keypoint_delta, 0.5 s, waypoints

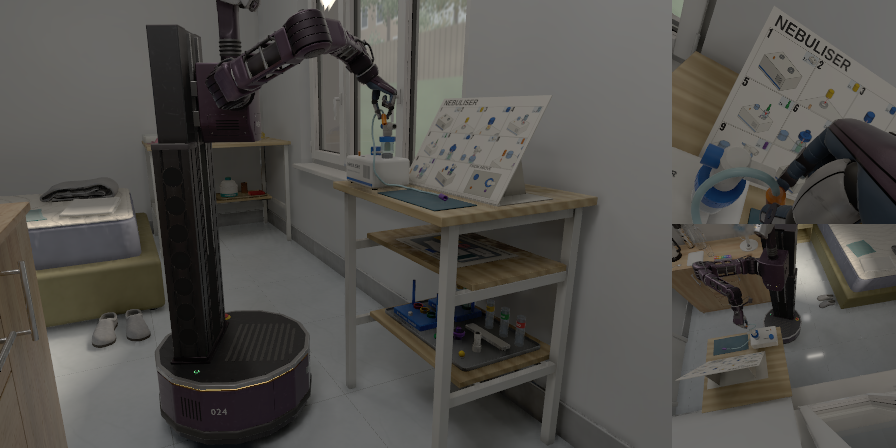R 139 27 1383, -1 99 13, 99 -1 15, 3, tips 13 29 104, 13 50 105, 6 38 53, -8 35 47, -18 35 43. Base. Camera 1024, 0 25 97, 100 1 0

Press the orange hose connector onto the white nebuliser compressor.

R460498558490466593481467592t504522491i505477489m500500500r500499501l500500500 B500500500
